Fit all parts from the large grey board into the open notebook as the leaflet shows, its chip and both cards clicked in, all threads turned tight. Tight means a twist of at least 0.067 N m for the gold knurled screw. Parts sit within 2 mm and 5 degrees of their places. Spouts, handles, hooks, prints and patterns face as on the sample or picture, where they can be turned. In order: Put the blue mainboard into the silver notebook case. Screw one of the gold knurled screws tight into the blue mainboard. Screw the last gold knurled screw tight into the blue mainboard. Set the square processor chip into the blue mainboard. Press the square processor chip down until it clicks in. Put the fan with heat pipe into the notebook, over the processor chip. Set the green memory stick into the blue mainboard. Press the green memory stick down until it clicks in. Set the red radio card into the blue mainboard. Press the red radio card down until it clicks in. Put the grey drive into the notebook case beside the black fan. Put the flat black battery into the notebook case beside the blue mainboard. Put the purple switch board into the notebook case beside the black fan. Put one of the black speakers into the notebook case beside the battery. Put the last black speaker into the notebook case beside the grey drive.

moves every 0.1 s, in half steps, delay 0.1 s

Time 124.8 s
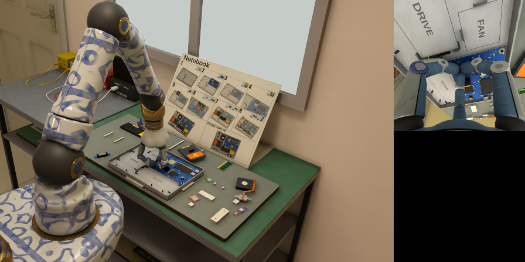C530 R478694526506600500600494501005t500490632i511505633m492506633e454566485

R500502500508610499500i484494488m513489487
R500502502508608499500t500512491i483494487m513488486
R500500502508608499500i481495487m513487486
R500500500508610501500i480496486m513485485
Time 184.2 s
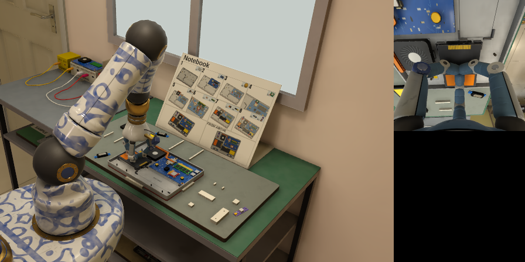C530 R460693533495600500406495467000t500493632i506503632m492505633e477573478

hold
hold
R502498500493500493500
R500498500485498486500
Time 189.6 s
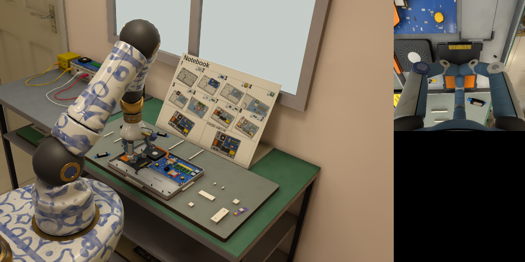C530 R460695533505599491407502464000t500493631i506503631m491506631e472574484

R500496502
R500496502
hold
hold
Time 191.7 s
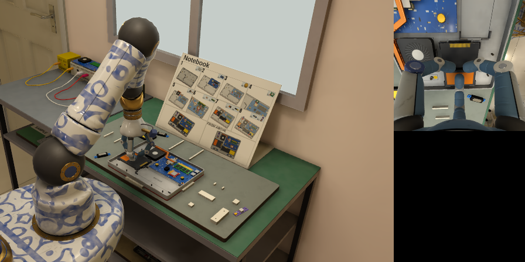C530 R460692533506599490407502464016t500484632i513508633m486508633e471573483

R500472500
R500480500
hold
hold
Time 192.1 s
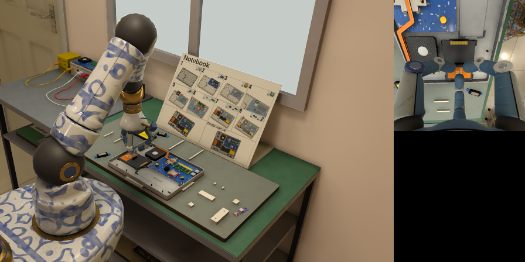C530 R460686533506599490407502464016t500484632i513508633m486508633e470570480

hold
R500500514500508498500t500494500i505503500m495502500
R500500533502520498500t500489501i510506500m491505500
R501502555503534495500t500485501i514508501m487508501
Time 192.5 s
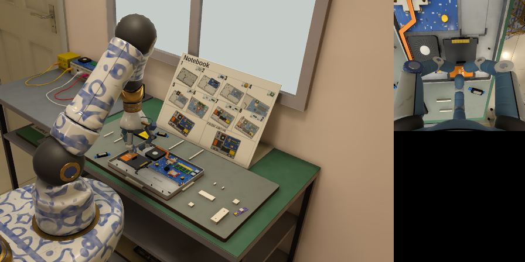C530 R460686535506599490405503468022t500481633i516509633m484509633e470571481

R501504575503546491500t500485505i514508505m487508505
R501504589504554489500
R502504595506558489500
R501502597506560489500m498501501
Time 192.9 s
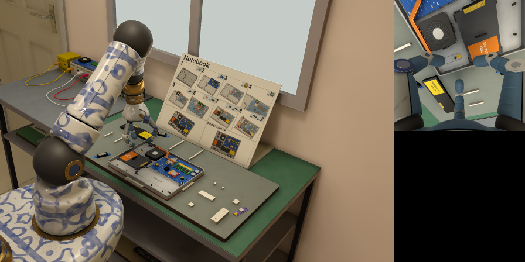C530 R460687553508599489400509504055t500464637i531518637m470518637e467577492

R501502597506560489500
R500504591508556488500
R502502581508550490500
R501502561507538493500
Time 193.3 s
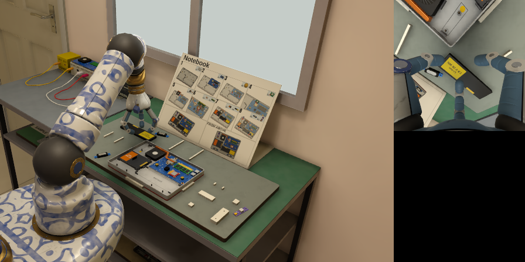C530 R460688573511599489413515547056t500463638i531518637m469518637e460590506

R501502540505524493500
R501500520503512495500
hold
hold
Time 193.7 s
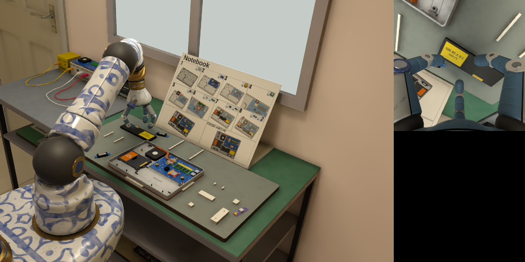C530 R460688581512599489422517561057t500463638i531518637m469518637e455598512

hold
R502512498
R504524497
R504530497
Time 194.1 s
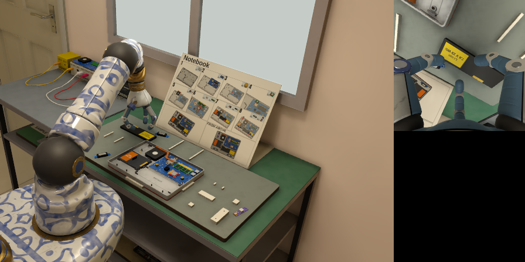C530 R460690581513599489422517561057t500463638i531518637m469518637e456598512

R503530495500500502500
R503524495
R504516497
hold
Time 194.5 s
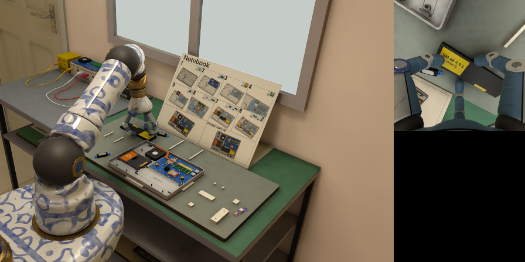C530 R461696580512599489422516561057t500463638i531518637m469518637e457601513

hold
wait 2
R500502500t500502498i497498497m502499497
R500504500t500506495i496497495m504498495
Ri496498496m504498496
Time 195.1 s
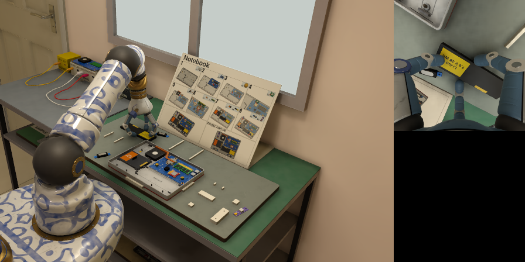C530 R461696580512599489422516561055t500464637i531518637m469518637e457601513

Ri500501500m499500500
Rm499501501
hold
Rt500502500
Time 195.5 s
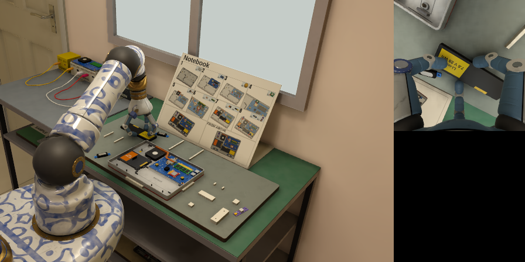C530 R461697580512599489422516561050t500469633i529517635m470517634e457601513

hold
Rt500502500
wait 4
Rt500498501i497498499m504498499
Rt500504497i487492494m513492494
Rt500512493i478487487m522487487
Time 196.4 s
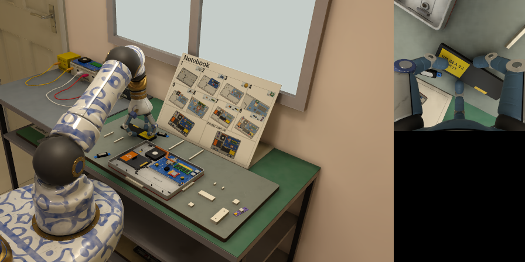C530 R461697580512599489422516561047t500471633i528516634m471516634e457601513

Rt500515492i475487484m525487484
Rt500510495
Rt500504499i474493485m526493485
Rt500501502i474495485m526495485
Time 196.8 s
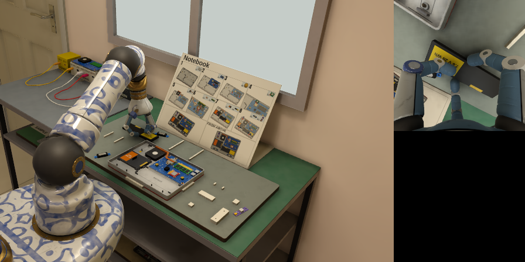C530 R461697580512599489422516561032t500486625i528506633m472506632e457601513

Rt500500501i473495484m527495484
hold
Rt500501499
hold
R498498500502500502500
R494496503505500505500
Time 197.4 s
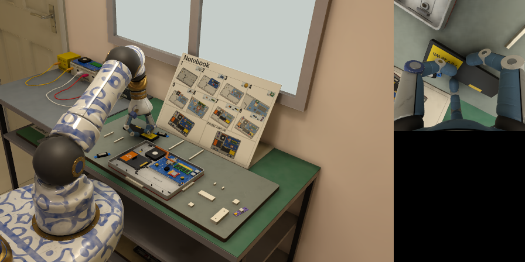C530 R461697580511599490422515561031t500487626i528504632m472504632e457601513

R493496505506500509500t500500501
R493496507508500509500
R493496505508500509500
R493494505508500511500
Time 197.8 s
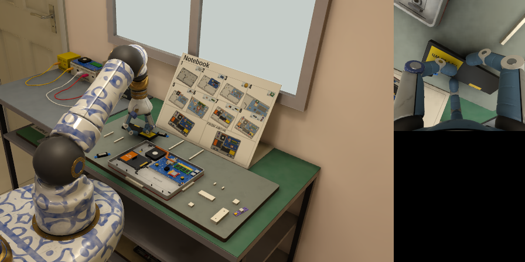C530 R459696581506600494421508561031t500487627i528504632m472504632e459600511

R495488505
R498484502503500504500t500500499
R500486500
hold
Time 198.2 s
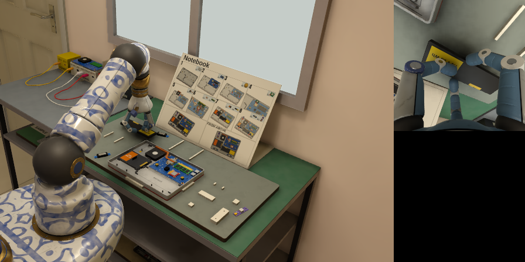C530 R458694582501600498421502562031t500487626i528504632m472504632e461598510

hold
hold
Rt500500501
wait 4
Rt500500499
hold
hold
R501484494
R503470485
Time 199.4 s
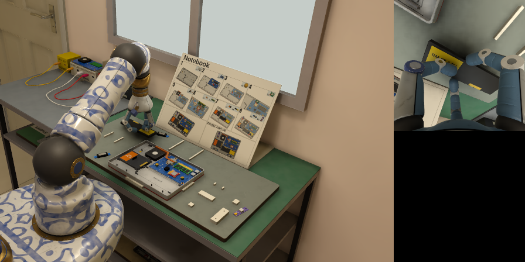C530 R458693582501600498421502562031t500487626i528504632m472504632e461598509

R513470459t500500501e518458466
R524478431e528444450
R529486410e528436440
R531494401498500500500
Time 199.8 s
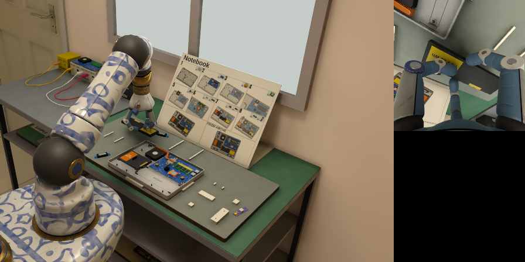C530 R462688573501600498421502561031t500487627i528504632m472504632e464588502

R531498401
R531498399t500500499
R533498399
R533498399
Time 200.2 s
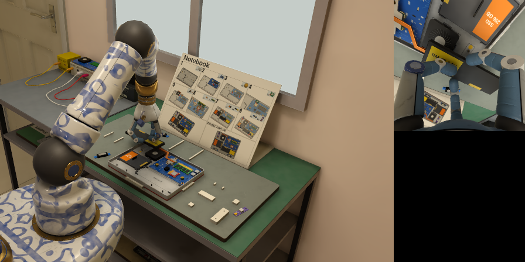C530 R469687551502600498421503561031t500487626i528504632m472504632e469575488

R533498401
R531498401
R531498399t500500501
R531500401
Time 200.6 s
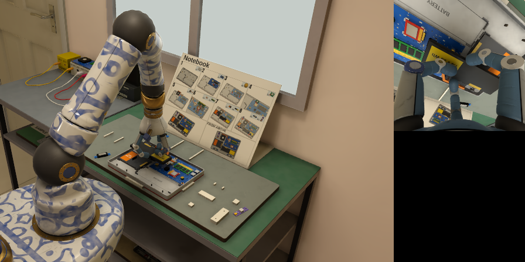C530 R476687529502600498421503561031t500487626i528504632m472504632e470566474

R531508409
R527516422
R516524451498498498500
R506528479t500500499
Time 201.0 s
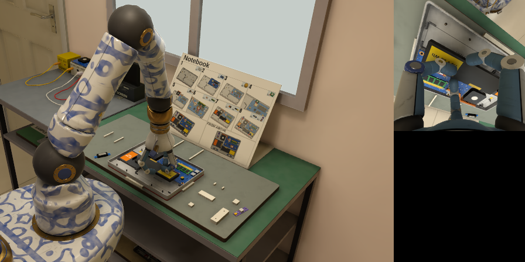C530 R483689509502600498421503562031t500487627i528504632m472504632e470562463

R501518496498500500500
R500506500
hold
hold
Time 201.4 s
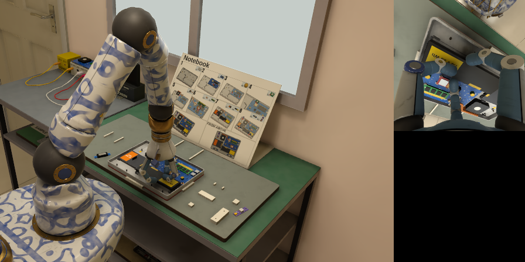C530 R484693506502600497421504561031t500487626i528504632m472504632e471563465

R500498500t500500501
hold
hold
hold
Rt500500499
hold
hold
hold
Rt500500501
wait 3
Rt500500499
hold
hold
R500502500
R500504500t500500501
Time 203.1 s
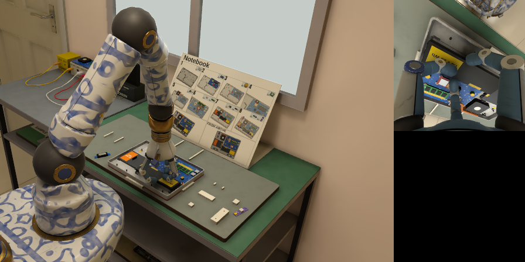C530 R484693506502600497421504561031t500487626i528504632m472504632e471563465

R500506502
R498504502
R498502500
R500502498t500500499
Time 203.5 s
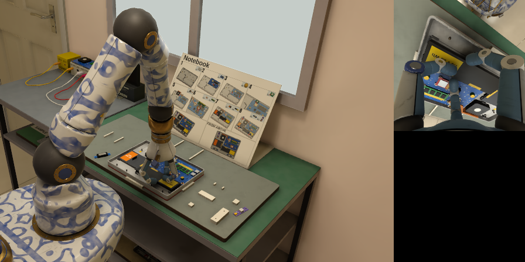C530 R484694507502600497421504561031t500487627i528504632m472504632e472564466

hold
R502500498
R502500500
R500502502t500500501
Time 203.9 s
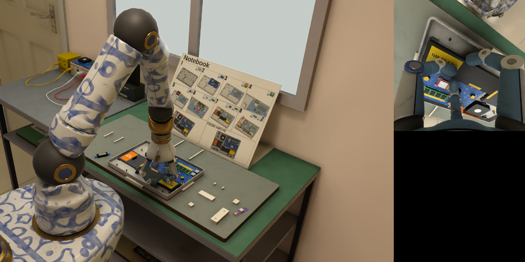C530 R484695506502600497421504561031t500487626i528504632m472504632e472564466

hold
R498502500
hold
R500502498t500500499
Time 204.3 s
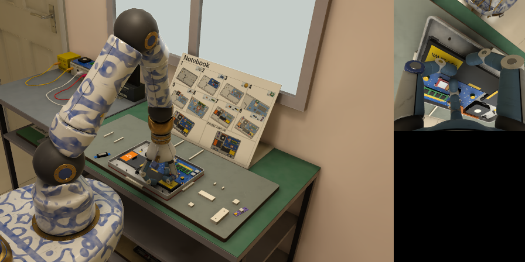C530 R484695507502600497421504561031t500487627i528504632m472503632e472564466

hold
R500502500
hold
Rt500500501
hold
hold
hold
Rt500500499
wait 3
Rt500500501
hold
hold
Rt500499500i474496485m525497486
Rt500494503i481499491m519500491
Rt500485506i493506499m507507499
